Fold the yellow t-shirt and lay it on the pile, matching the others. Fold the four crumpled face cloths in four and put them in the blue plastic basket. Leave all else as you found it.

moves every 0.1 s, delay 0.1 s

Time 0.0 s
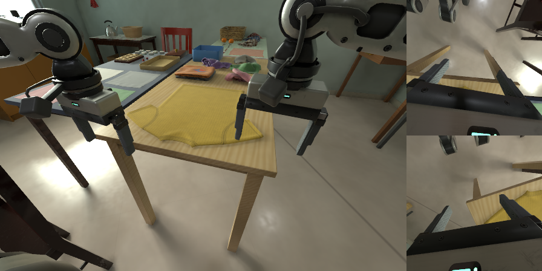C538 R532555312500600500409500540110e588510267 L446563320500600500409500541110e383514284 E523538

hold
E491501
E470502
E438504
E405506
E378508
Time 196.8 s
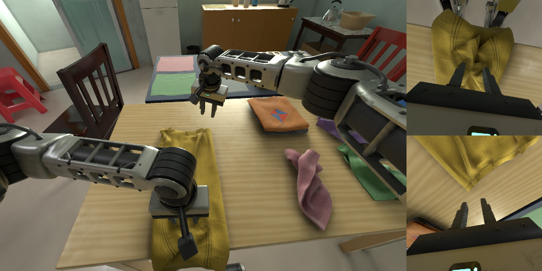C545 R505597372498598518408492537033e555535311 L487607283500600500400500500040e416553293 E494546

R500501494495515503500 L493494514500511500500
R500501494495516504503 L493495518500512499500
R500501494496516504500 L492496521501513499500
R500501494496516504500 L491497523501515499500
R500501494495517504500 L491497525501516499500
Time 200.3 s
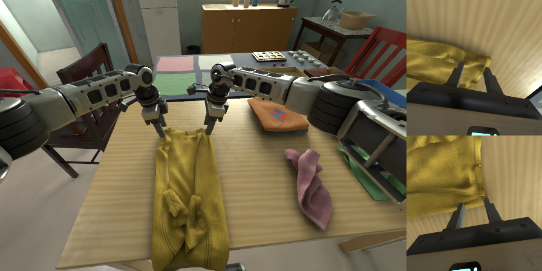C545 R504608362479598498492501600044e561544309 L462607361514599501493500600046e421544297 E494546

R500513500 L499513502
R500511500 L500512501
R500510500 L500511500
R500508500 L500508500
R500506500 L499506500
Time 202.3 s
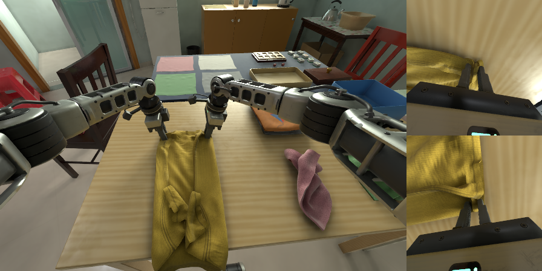C545 R503616363479598499493500600017e559548308 L462616362514599501493500600017e425548297 E494546

R501502499500500500493 L499502500500500500493
hold
hold
L500502500
R500502500499500499495 L500502500500500500494
R500502500499500499495 L499502500500500500494
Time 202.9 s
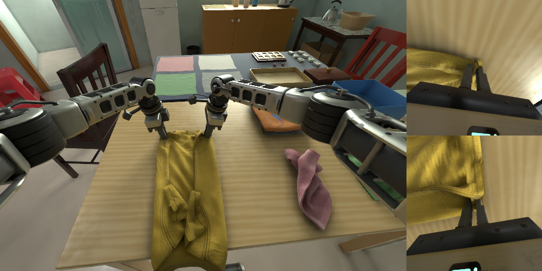C545 R504616363479598499493499600011e559548308 L462616362514599501493500600011e425548297 E494546

hold
hold
hold
R500503500500500500490
hold
hold
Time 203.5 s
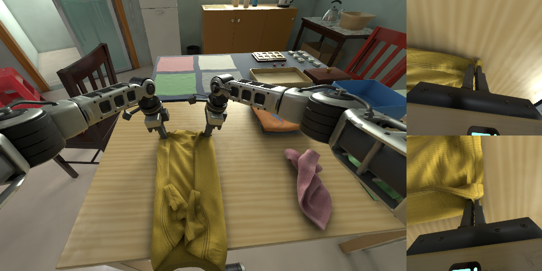C545 R503616363479598499493500600004e559548308 L462616362514599501493500600006e425548297 E494546

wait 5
R500500503501500500500 L499500504501500501500
R500498507503500500500 L499497508503500501500
R499496511506500500500 L499494512506500501500
R499493514508500501500 L498492514507499501500
R499491516508500501500 L498491516508500500500
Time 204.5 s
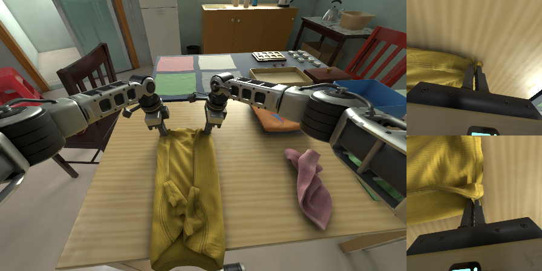C545 R503614366479598505493494600004e559548308 L462614366513599507493494600006e425548297 E494546

R499490518509500501500 L499490517509500500500
R498490519510500501500 L499490518510500501500e497492501
R498490519510500501500 L499490518510500501500
R498491518510500501500 L498490518509500501500
R498492517509500501500 L498492517509500501500
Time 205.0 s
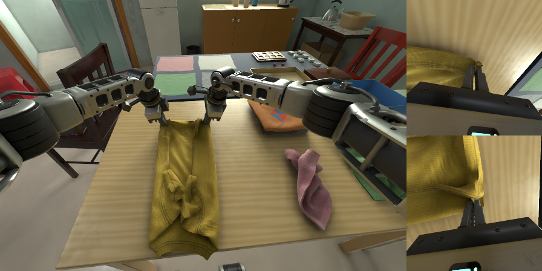C545 R503609376477595521493477597004e559545309 L461609375512596524493477597006e424544298 E494546

R499493516509500501500 L499493517510500501500
R499494517509500500500 L499494517510500501490
R498494518510500501500 L498494517510500500500
R498495518511500501500 L498494518510500500500
R499495518511500501500 L498495519510500501500
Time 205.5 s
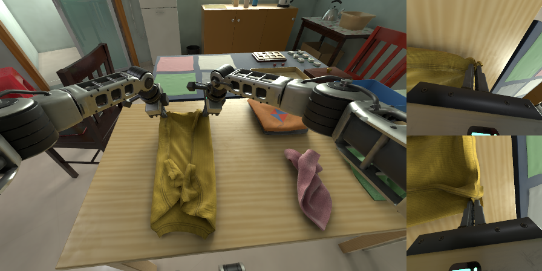C545 R502606386476590537493460591004e559544309 L460605384511591540494460591005e424544298 E494546

R498495518510500501500 L499496519511500501500
R498496518510500501500 L499496517511500501500
R498496517510500501500 L498496516510499501500
R499495514509500501500 L499495514508500501500
R499494511507500501500 L499494512507500501500
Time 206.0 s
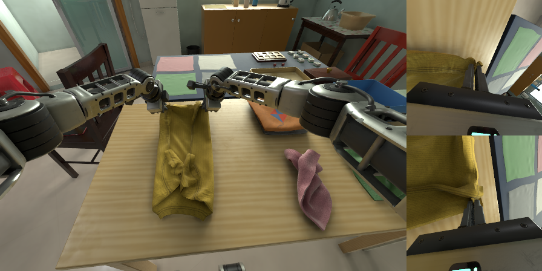C545 R501603395475581553494444582004e558545309 L460603394510582556494444583005e425545298 E494546

R500493508505500500500 L499493509506500500500
R500491505503500500500 L499492505
R500489500 L499489500
R500486496499500500500 L500486495499500500500
R501482490497500500500 L501482490497500500500
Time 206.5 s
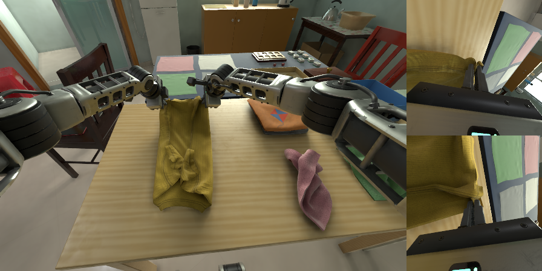C545 R501598397475577558494439579004e558544309 L459598396510578561494439579005e425544298 E494546

R502480486496500500500 L502479486496500500500e486484498
R502478483495500499500 L502478483496500500500e484483497
R501479480495500499500 L501479481496500500500e484484497
R501481479496500500500e516484498 L502481479496500499500e483488496
R502484479497500500500 L502483479496500500500
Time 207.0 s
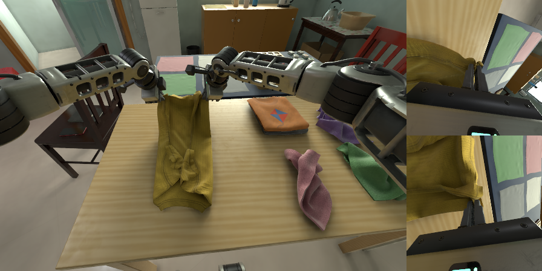C545 R502587389475582552494445583004e565537309 L460587388510582556494445583005e417536297 E494546

R503486478 L502487478
R502489476498500500500 L502489476499500500500
R502490473498500500500 L502490473499500499500
R502490470 L503490470498500499500
R503491468499500500500 L503491468
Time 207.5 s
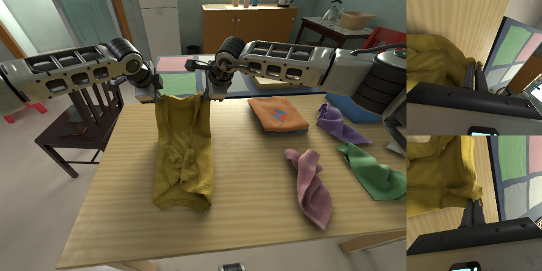C545 R503580375475584549494448585004e575531308 L461580374510584553494448585005e407532293 E494546

R503491468499500500500 L503492468499500500500
R503492468 L503493468499500500500e485492491
R503493469499500499500 L503493469
R503495471 L503494471499500500500
R502496475499500500500 L502496475
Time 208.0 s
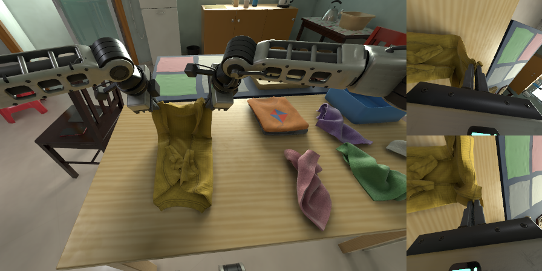C545 R504576358476584548493449586004e584528304 L462576357510585552494449586005e398529287 E494546

R502497480 L502497480499500500500
R501498485499500500500 L501498486
L501499492
R500500498
L500500500
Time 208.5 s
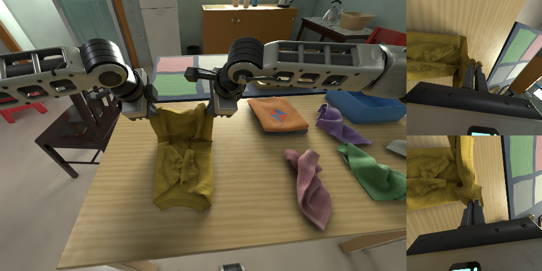C545 R505575349476585547494450586004e587527302 L463575348510586551494450586005e395528284 E494546

hold
hold
hold
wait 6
R500502495 L500502495
R500504489 L501504490
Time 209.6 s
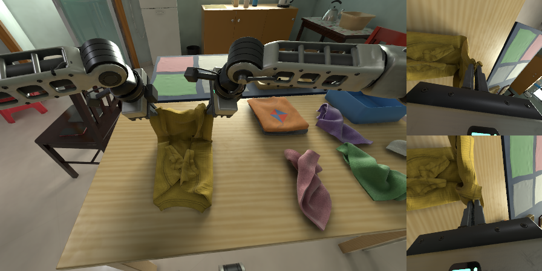C545 R505575349476585547494450586004e587527302 L463575348510586551494450586005e395528284 E494546

R501506485 L501506486
R501507482 L501507483
R501509479 L501509480
R501510477501500500500 L501511478
R501511476 L501511477501500500500
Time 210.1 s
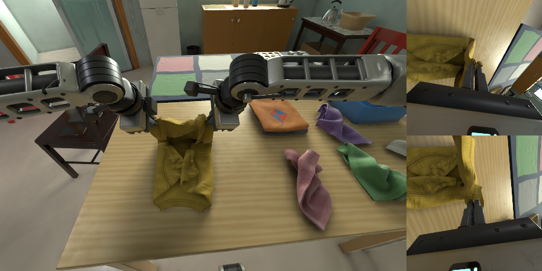C545 R505579340476585548494450586004e589529301 L463579339510586551494450586005e392530282 E494546

R500512476 L501512477e494502494
R501513478e501505499 L501513478
R501513480 L501512480
R500513481501500500500 L500513482
R500515481 L500515483501500500500
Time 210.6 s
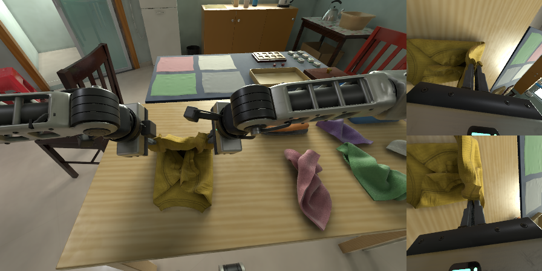C545 R505586328476584548494449586004e590532301 L463585328510585552494449586005e389532279 E494546

R500516482 L501516482
R499517483 L501517482
R499518484501500500500 L500518484
R500518484 L500519485501500500500
R500518485 L500518486
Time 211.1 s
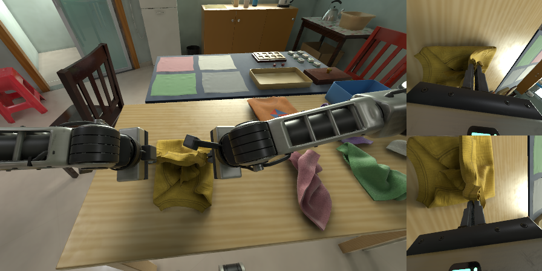C545 R505595318476583550494448585004e589538301 L464595318510584552494448585005e388538277 E494546

R500518487e497511500 L500518486
R501518488501500500500e497510500 L501518488
R501519489 L501519489501500501500
R501519490501500500500 L501519490
R501518491 L501518490501500500500
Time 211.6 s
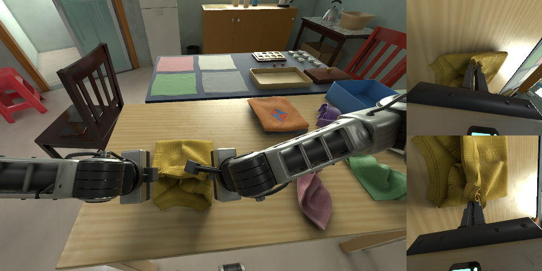C545 R505605311476583551494447584004e587545301 L464605312510584554494447584005e388544275 E494546

R501515493501500500500 L501515492
R500511495 L501511494501500500500
R500506497
L500502499
hold
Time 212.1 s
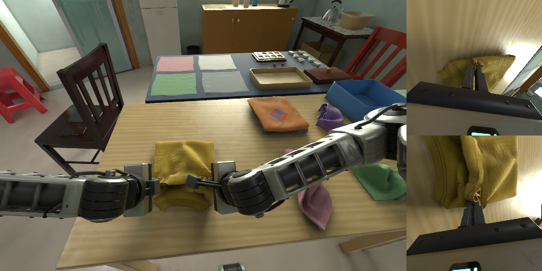C545 R505611309476582552494446584004e586550300 L464610309510583555494445584005e388549274 E494546

hold
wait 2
R500501498 L500501499
R500503496499500500500 L500502497499500500500
R500504494498500500500 L500503494498500500500
R500504494498500500500 L501504493498500500500
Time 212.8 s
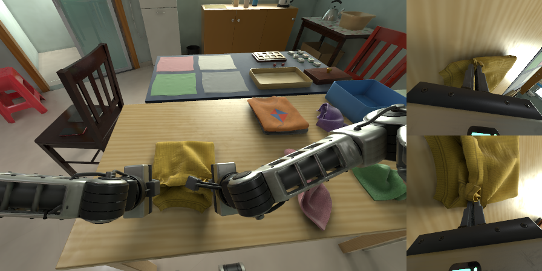C545 R505611307476583551494447584004e586551300 L464611308510584554494446584005e388550274 E494546

R500503494 L501504494
R500503496499500500500 L500502496499500500500
R500502498 L500501497
R500501499499500500500
hold
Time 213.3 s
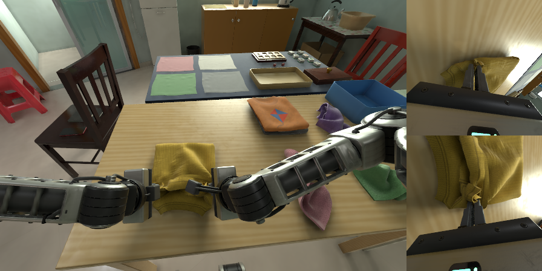C545 R505613305476584549494448585004e586552299 L464612305510585552494448585005e388551274 E494546

hold
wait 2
R501498500500500500516 L500499500500500500515
R501497499 L500498499
hold
L500498500499500500500
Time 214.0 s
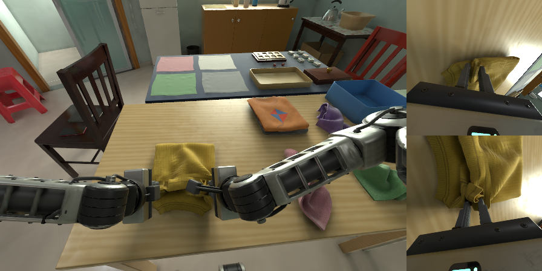C545 R505612305476584549494449586020e586552299 L464612305510585552494448585020e388551274 E494546

R500496500497500500500 L500496500496500499500
R500491499494500499500 L500492498494500499500e498488503
R500487499491500499500 L500489497491500499500
R500486499489500499504 L500487497489500499504
R500487499489500499500 L500486498489500499500
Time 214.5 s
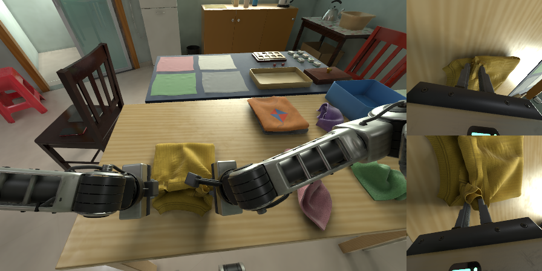C545 R505608305476588542494456589020e587548300 L464609304511589544493456590020e388546275 E494546

R500489499489500499507 L500487498489500499505
R500491503489500500500 L500488499490497499500
R500493508490500500503e504488500 L500488501491493499509
R500494513490500500500e502487501 L499489502491489500500
R499494518490499501503 L498491503491486500509
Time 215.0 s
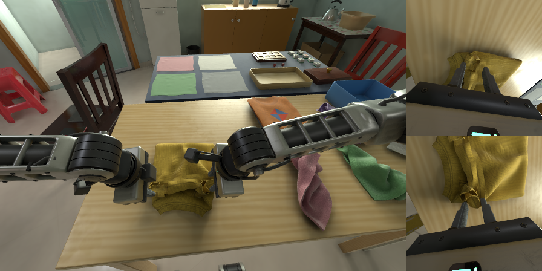C545 R505603306477595523493475597030e589541300 L464602303511596527488474596038e388540277 E494546

R500495521491500501500 L498491503492484500500
R500495521492500501503 L498491503492483500509
R500496521492500501500 L498493503493482500500
R499496523492500502503 L498493504493483500509
R499497523492500502500 L498493504494483500500
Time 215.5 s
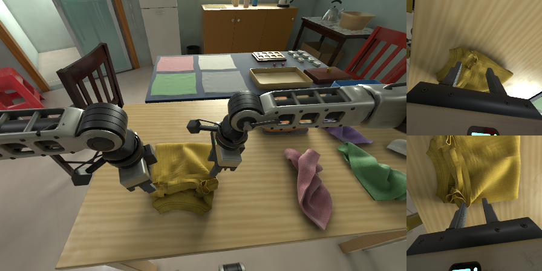C545 R505600317475597506493492599036e590538301 L463597305505599514460489591056e391538280 E494546

R500498524493500501503 L498494503494482501509e504495505
R500498526493500501500 L498495503494482501500e504493505
R500497527493500501503 L497495503494483501506e504496504
R500497527493500501500 L498495503495485500500
R500498526494500501500 L499496503497488500500
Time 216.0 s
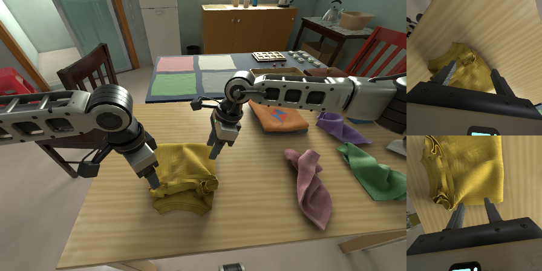C545 R505599330472596492493506600045e585538303 L462594307501600503432498573080e393536283 E494546

R500499522495500502500 L499498502
R500499516497500501500
R500499508498500500500 L500500500500500500500
R500499503500500500503
hold
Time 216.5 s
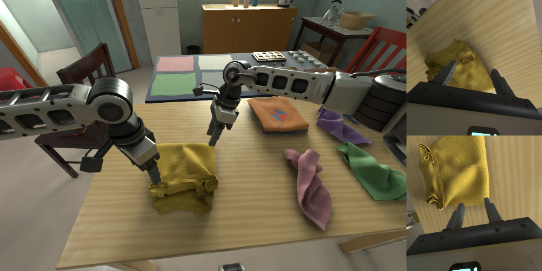C545 R505598340470594484493514599045e579539305 L462593307500600500424500565080e394536283 E494546

hold
hold
hold
R499506502499501498500 L502501501500497500503
R497511505499502497500 L504501502501494500507
R495515506499503496500 L506502503503491500500
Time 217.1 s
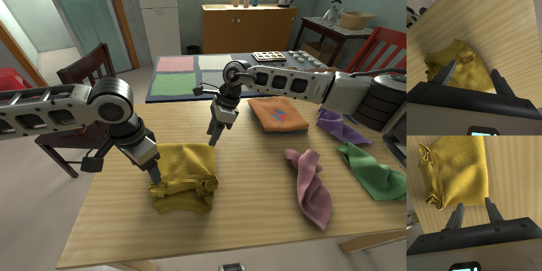C545 R505598341471594484494514599048e578540306 L462593308500600500423500564083e394536283 E494546

R495517507499504495500 L508503504504489499505
R496517506499503495500 L509503504504487499500
R497516505499502496500 L509503505504486499506
R498515503499502498500 L510503505504485499500
R499514502 L510503505504485499505
